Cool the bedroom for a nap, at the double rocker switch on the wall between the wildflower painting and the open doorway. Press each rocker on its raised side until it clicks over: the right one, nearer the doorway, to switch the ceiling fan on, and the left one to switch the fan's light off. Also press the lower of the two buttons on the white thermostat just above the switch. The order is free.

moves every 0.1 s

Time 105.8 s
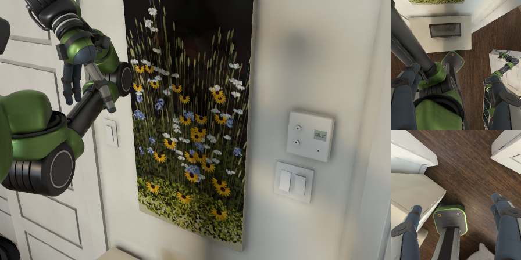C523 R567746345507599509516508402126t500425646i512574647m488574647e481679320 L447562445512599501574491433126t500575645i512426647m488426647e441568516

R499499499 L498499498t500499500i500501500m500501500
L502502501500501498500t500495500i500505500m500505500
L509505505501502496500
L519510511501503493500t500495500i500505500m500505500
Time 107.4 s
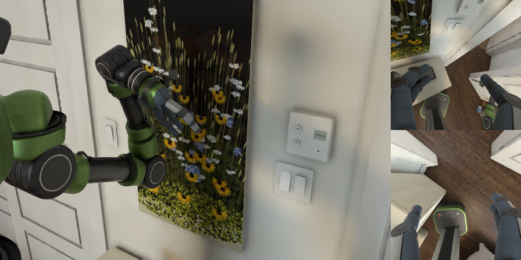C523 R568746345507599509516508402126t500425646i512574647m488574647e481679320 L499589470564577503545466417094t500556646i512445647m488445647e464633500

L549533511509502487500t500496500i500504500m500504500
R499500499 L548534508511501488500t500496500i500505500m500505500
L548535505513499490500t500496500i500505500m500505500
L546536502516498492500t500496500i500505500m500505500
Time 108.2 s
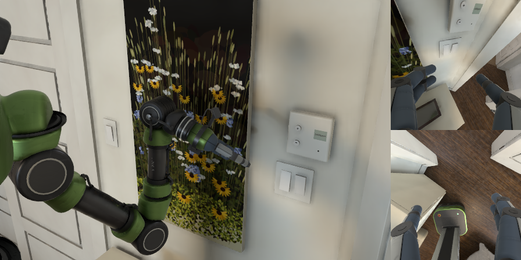C523 R568746344507599509516508402126t500425646i512574647m488574647e481679320 L531612474576559527541489410074t500547646i512456647m488456647e467664466

L524513499513497498500t500496500i500505500m500505500
L518507500510498498500t500495500i500505500m500505500
L513504501507499499500t500495500i500505500m500505500
L508501501505499499500t500495500i500505500m500505500
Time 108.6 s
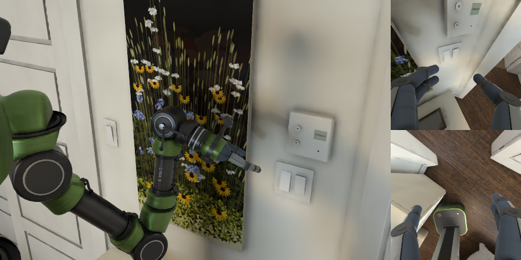C523 R568746344507599509516508402126t500425646i512574647m488574647e481679320 L537615475576554535543499410063t500541646i512461647m488461647e467667459

L503500500t500495500i500505500m500505500
Lt500495500i500505500m500505500
Lt500495500i500505500m500505500
Lt500495500i500505500m500505500
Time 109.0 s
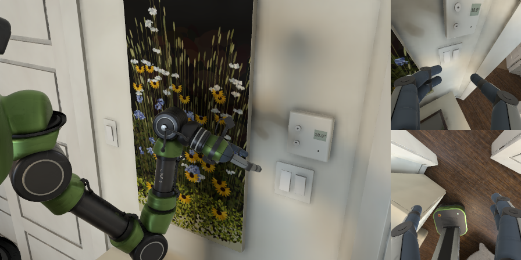C523 R568746344507599509516508402126t500425646i512574647m488574647e481679320 L538615475576553537543500410052t500536646i512466647m488466647e467667458

Lt500495500i500505500m500505500
Lt500495500i500505500m500505500
Lt500495500i500505500m500505500
L497498500t500494500i500505500m500505500
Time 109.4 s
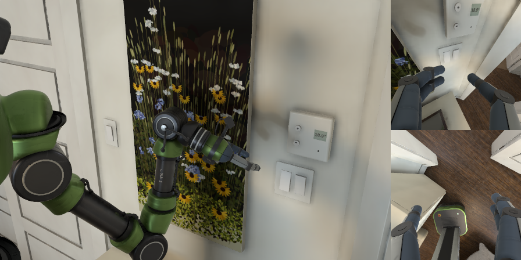C523 R568746344507599509516508402126t500425646i512574647m488574647e481679320 L538615475576553537543500410043t500531646i512471647m488471647e467668458

Lt500494500i500505500m500505500
Lt500494500i500505500m500505500
Lt500494500i500505500m500505500
Lt500494500i500505500m500505500
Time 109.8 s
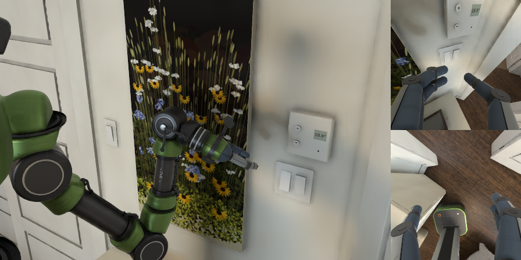C523 R568746345507599509516508402126t500425646i512574647m488574647e481679320 L538614475576553537544500410029t500523646i512477647m488477647e467667458

Lt500494500i500505500m500505500
Lt500494500i500505500m500505500
Lt500494500i500505500m500505500
Lt500494500i500505500m500505500
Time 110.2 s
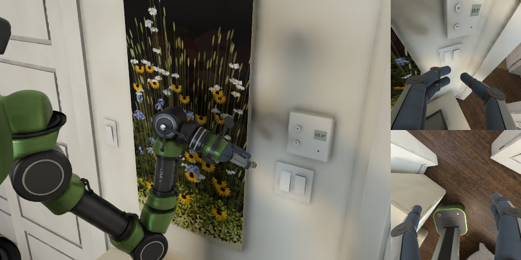C523 R568746345507599509516508402126t500425646i512574647m488574647e481679320 L538614475576553537544500410018t500517646i512482647m488482647e467667458

Lt500494500i500505500m500505500
Lt500494500i500506500m500506500
Lt500494500i500506500m500506500
Lt500494500i500506500m500506500
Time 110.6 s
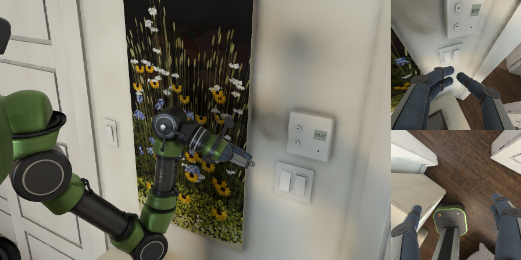C523 R568746345507599509516508402126t500425646i512574647m488574647e481679320 L538614475576553537543500410003t500509646i512489647m488489647e467667458

L501499499t500495500i500506500m500506500
L509498499500498500500i500506500m500506500
L519496500499496501500t500495497i500504498m500504498
L532495502499494501500t500487493i500510495m500510495
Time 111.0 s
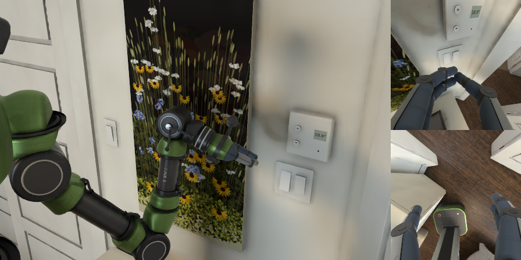C523 R567746345507599509516508402126t500425646i512574647m488574647e481679320 L542614475575554539546500411000t500505645i512495646m488495646e469666457

L542494504499492502500t500482490i500514493m500514493
L548494507499491502500t500476484i500520489m500520489
L549494511499490502500t500483490i500514493m500514493
L546494516499490501500t500490495i500509496m500509496
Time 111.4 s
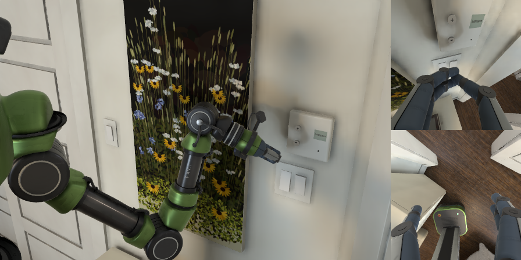C523 R568746344507599509516508402126t500425646i512574647m488574647e481679320 L558612479569557545555500417000t500500643i512497645m488497645e478661455

L540495520499491501500t500497499i500503499m500503499
L530496522t500503501i500498501m500498501
L522497521
L514498519
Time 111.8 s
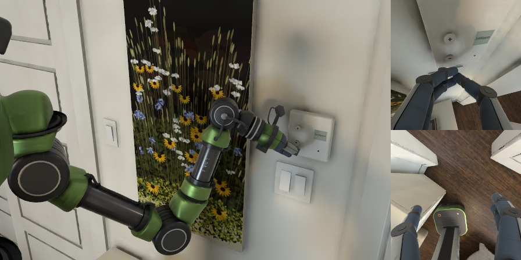C523 R568746344507599509516508402126t500425646i512574647m488574647e481679320 L569611486565558549560500420000t500503644i512495646m488495646e484655456

L510499516
L508499513
L506499511
hold
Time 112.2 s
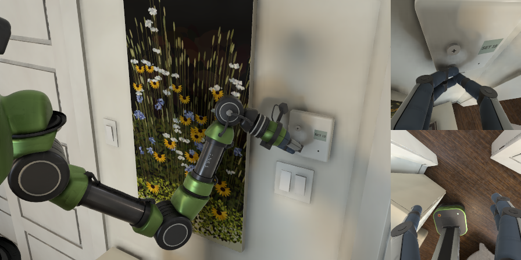C523 R567746344507599509516508402126t500425646i512574647m488574647e481679320 L572611490565558549560500420000t500504644i512497645m488495646e484653458

L500499502
L497499496
L493500490
L489502484
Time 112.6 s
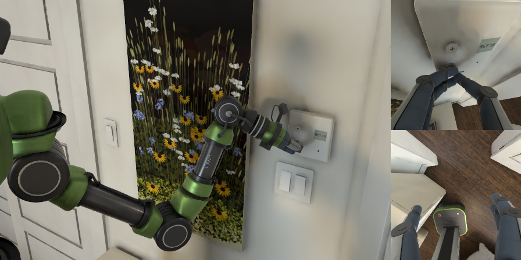C523 R568746345507599509516508402126t500425646i512574647m488574647e481679320 L571611489565558549560500420000t500504644i512495646m488495646e484653458

L488503481m500501500
L490502485
hold
hold
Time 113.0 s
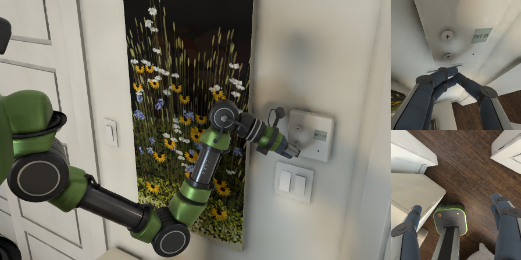C523 R567746344507599509516508402126t500425646i512574647m488574647e481679320 L568612484565557549560500420000t500504644i512495646m488496646e483656455

hold
hold
hold
L499501499
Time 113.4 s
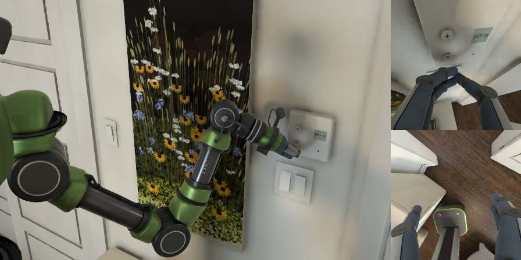C523 R568746345507599509516508402126t500425646i512574647m488574647e481679320 L569612484565558549560500420000t500504644i512495646m488496646e483656455

L499510497
L500522496
L502537496
L505548498
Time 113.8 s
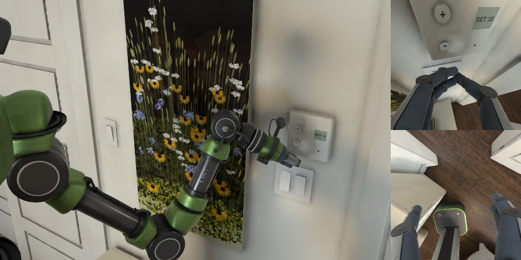C523 R567746344507599509516508402126t500425646i512574647m488574647e481679320 L569621483565558549560500420000t500504644i512495646m488496646e480660453

L508553502
L511551507501499500500t500499500i500501500
L513541512
L513530515
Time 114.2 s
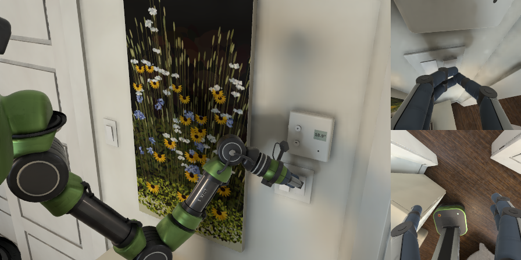C523 R567746344507599509516508402126t500425646i512574647m488574647e481679320 L574637486565557550561500421000t500504644i512495646m488496646e472667449

L512517517
L511507517
L510501516
L508498514
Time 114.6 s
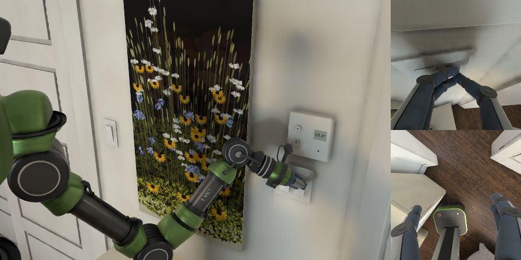C523 R567746344507599509516508402126t500425646i512574647m488574647e481679320 L577640491565557550561500421000t500504644i512498645m488496646e472667451

L505499510
L503499506m500501499
L499500499i500496502
L493502493t500499499
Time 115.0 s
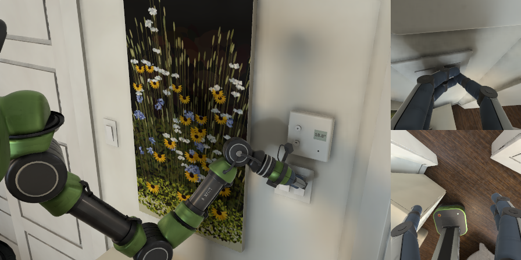C523 R567746344507599509516508402126t500425646i512574647m488574647e481679320 L578640491565557550561501421000t500505645i512498645m488496646e472666452

R500499502 L481510492
L470519495m500501500
L466525504
L471526512
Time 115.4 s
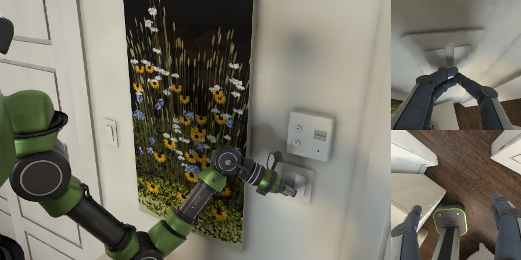C523 R568746345507599509516508402126t500425646i512574647m488574647e481679321 L569647491565557550561500421000t500504644i512496646m488496646e465672449

R498499499 L484521519
L497514521
L507507521
L509502517
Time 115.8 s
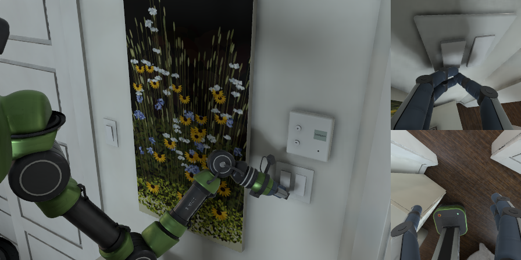C523 R567746344507599509516508402126t500425646i512574647m488574647e481679320 L567652497565557550561500421000t500504644i512496646m488496646e461674451

L506499511
R499499499 L503498506
L499498499
R500500501 L493498491
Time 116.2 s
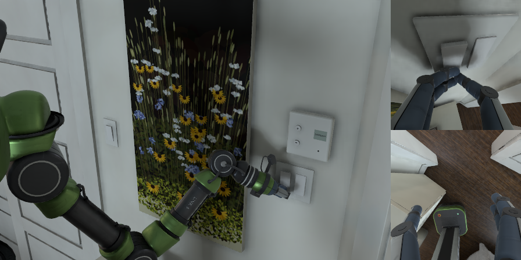C523 R567746344507599509516508402126t500425646i512574647m488574647e481678320 L568652497565557550561500421000t500505644i512498645m488496646e462673451

L488499484
L483500478
L483498478
R497498498 L486498482
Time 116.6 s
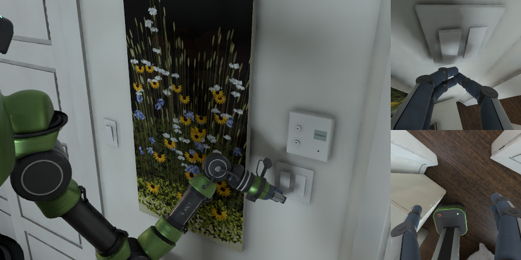C523 R568746345507599509516508402126t500425646i512574647m488574647e481679320 L564652492565557550561500421000t500505644i512496646m488496646e458676448

R498499499 L492498489
hold
L499500499
hold
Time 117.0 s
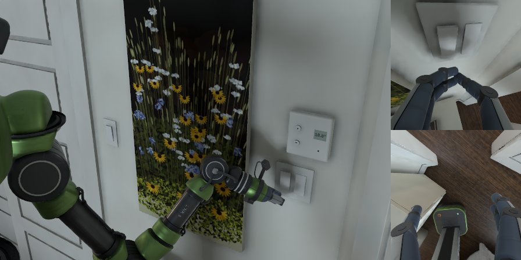C523 R568746344507599509516508402126t500425646i512574647m488574647e481679320 L562652489565557550561501421000t500505644i512496646m488496646e457677447

R499499500 L499499500
hold
R498499499
hold
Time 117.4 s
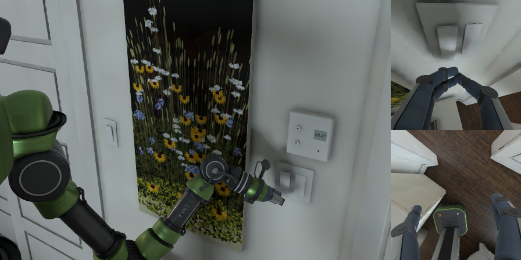C523 R567746344507599509516508402126t500425646i512574647m488574647e481679320 L562652489565557550561500421000t500505644i512496646m488496646e457677447

Li500501500
hold
hold
hold
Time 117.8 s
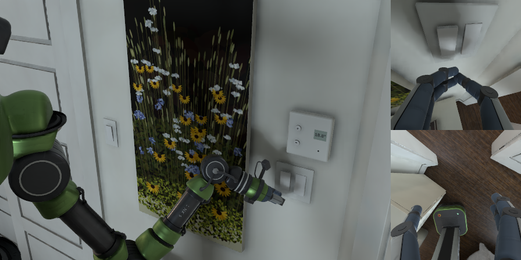C523 R568746345507599509516508402126t500425646i512574647m488574647e481679320 L563652489565557550561500421000t500505644i512496646m488496646e457677447

hold
hold
hold
hold
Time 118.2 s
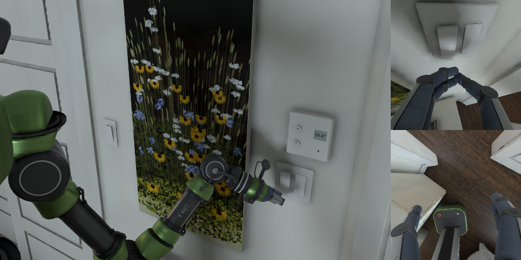C523 R567746344507599509516508402126t500425646i512574647m488574647e481679320 L562652489565557550561500421000t500505644i512496646m488496646e457677447

L493499492500502500500t500505502i500494502m500495502
L485498485499504500500t500530508i500469507m500469507
L472494478499506501500t500552507i500440504m500443505
L462491476499507502500t500559500i500437498m500440499
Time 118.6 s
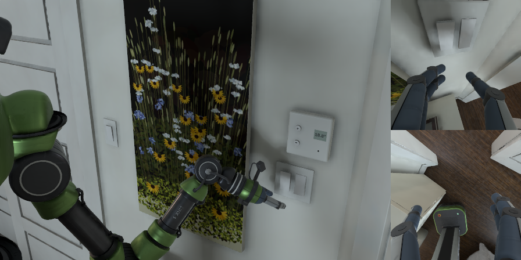C523 R568746345507599509516508402126t500425646i512574647m488574647e481679320 L557651484567558547557500418062t500539653i512459653m488461654e454678445

L454487479499508502500t500546494i500454494m500454494
L451485484499509502500t500527493
L453484490499508502500
L457485495499508502500
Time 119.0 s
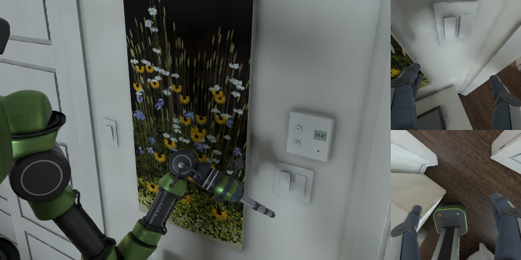C523 R567746344507599509516508402126t500425646i512574647m488574647e481679320 L541646478570560539549500413126t500575646i512426647m488427647e448681445

L464486498499506501500
L471488500499505501500
L479491501499503501500
L485493501499503501500
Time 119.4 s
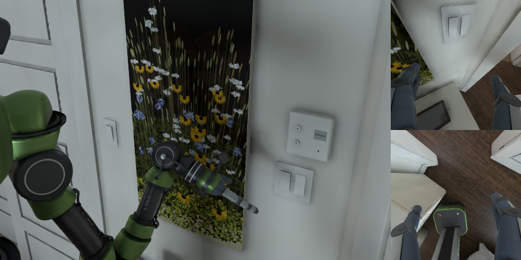C523 R567746345507599509516508402126t500425646i512574647m488574647e481679320 L533643478571561535544500410126t500575645i512426647m488427647e446681447

L491496500
hold
hold
hold
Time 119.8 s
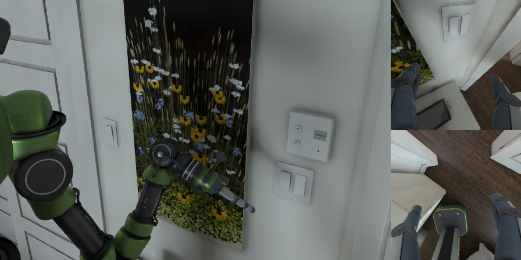C523 R568746345507599509516508402126t500425646i512574647m488574647e481679320 L531642478572561533543499410126t500575645i512426647m488427647e446681448

hold
hold
hold
hold
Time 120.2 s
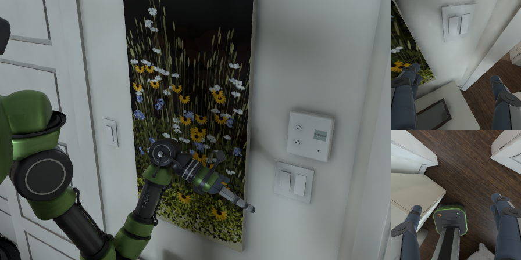C523 R568746345507599509516508402126t500425646i512574647m488574647e481679320 L531642478571561533543499410126t500575645i512426647m488427647e446681448

hold
hold
hold
hold
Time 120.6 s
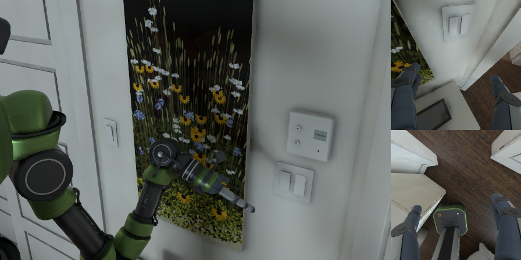C523 R567746345507599509516508402126t500425646i512574647m488574647e481679320 L531642478571561533543499410126t500575645i512426647m488427647e446681448

hold
hold
hold
hold
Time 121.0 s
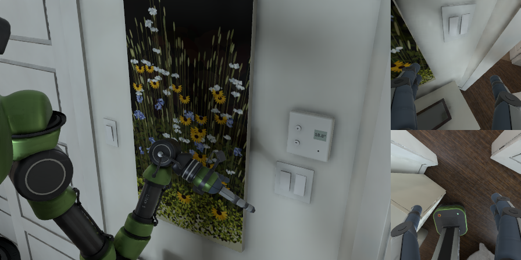C523 R567746345507599509516508402126t500425646i512574647m488574647e481679320 L531642478572561533543499410126t500575645i512426647m488427647e446681448

hold
hold
hold
hold
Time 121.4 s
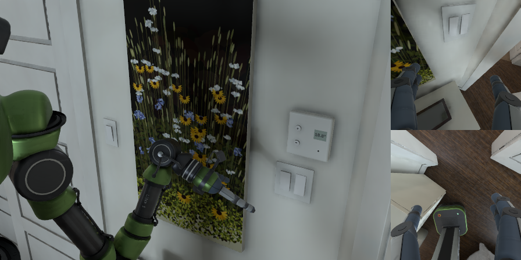C523 R568746345507599509516508402126t500425646i512574647m488574647e481679320 L531642478571561533543499410126t500575645i512426647m488427647e446681448

hold
hold
hold
hold
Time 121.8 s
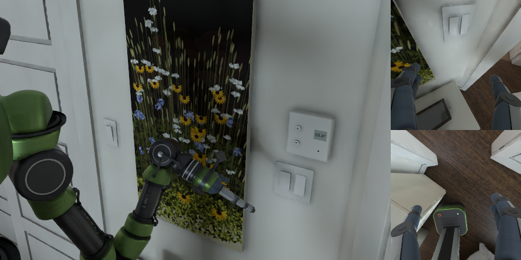C523 R568746345507599509516508402126t500425646i512574647m488574647e481679320 L531642478571561533543499410126t500575645i512426647m488427647e446681448

done
